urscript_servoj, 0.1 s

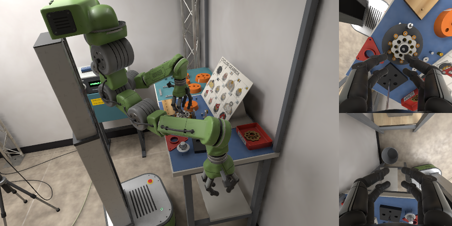R joints 64 -18 79 46 138 130 -96, 286 -575 131, 10 -2 -99, -97 24 -10, 25, tips 18 -20 146, 18 21 147, -18 21 147, -18 -20 147. L joints -43 -11 59 69 110 159 -2, 381 -79 143, 1 0 -100, 91 42 1, 35, tips 18 26 147, 18 -25 147, -18 -25 147, -18 25 147. Torso joints 773. Base. Camera 9 -951 759, 27 79 -56, 92 -38 -11
servoj([1.1212, -0.3210, 1.3780, 0.8067, 2.4076, 2.2663, -1.6756]) # right
rq_move(205) # right
set_thumb([0.018, -0.020, 0.146]) # right
set_index([0.018, 0.021, 0.147]) # right
set_middle([-0.018, 0.021, 0.147]) # right
set_ring([-0.018, -0.020, 0.147]) # right
servoj([-0.7471, -0.1863, 1.0294, 1.1980, 1.9188, 2.7741, -0.0329]) # left
rq_move(184) # left
set_thumb([0.018, 0.026, 0.147]) # left
set_index([0.018, -0.025, 0.147]) # left
set_middle([-0.018, -0.025, 0.147]) # left
set_ring([-0.018, 0.025, 0.147]) # left
set_torso([0.773])
set_base([0.000, 0.000, 0.0000])

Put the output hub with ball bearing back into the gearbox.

servoj([1.1215, -0.3201, 1.3775, 0.8060, 2.4080, 2.2664, -1.6759]) # right
servoj([-0.8654, -0.0332, 0.8752, 1.2186, 1.8352, 2.8650, 0.3613]) # left
set_index([0.018, -0.026, 0.147]) # left
set_middle([-0.018, -0.026, 0.147]) # left
set_ring([-0.018, 0.026, 0.147]) # left
